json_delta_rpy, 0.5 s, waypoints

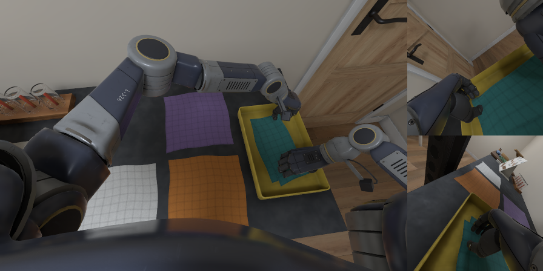R 281 -278 30, 0 0 -100, -23 97 0, 22, tips 16 28 125, 21 65 125, 4 66 125, -13 66 122, -27 68 109. L 478 -243 69, 0 0 -100, -30 95 0, 22, tips 15 -28 124, 21 -65 125, 4 -65 126, -12 -66 122, -28 -68 109. Base. Head 6 64. Camera 95 4 652, 43 5 -90, 10 -99 0

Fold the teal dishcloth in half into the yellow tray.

{"right": {"position": {"x": -6.9, "y": 10.5, "z": -0.5}, "rotation": {"roll": 0.1, "pitch": 0.2, "yaw": -6.3}, "grip": 0.34, "thumb": {"thumb_x": -1.0, "thumb_y": -5.0, "thumb_z": 0.0}, "index": {"index_x": 0.0, "index_y": 5.0, "index_z": 0.0}, "middle": {"middle_x": 0.0, "middle_y": 5.0, "middle_z": 0.0}, "ring": {"ring_x": 0.0, "ring_y": 5.0, "ring_z": 0.0}, "little": {"little_x": 0.0, "little_y": 5.0, "little_z": 0.0}}, "left": {"position": {"x": 0.0, "y": -0.1, "z": -0.1}, "thumb": {"thumb_x": -0.2, "thumb_y": 0.9, "thumb_z": 0.6}, "index": {"index_x": -0.1, "index_y": 0.4, "index_z": 0.3}, "middle": {"middle_x": 0.0, "middle_y": -0.1, "middle_z": 0.2}, "ring": {"ring_x": 0.0, "ring_y": 0.3, "ring_z": 0.0}, "little": {"little_x": 0.8, "little_y": 0.6, "little_z": 0.0}}, "head": {"pan": 0.0, "tilt": -0.1}}
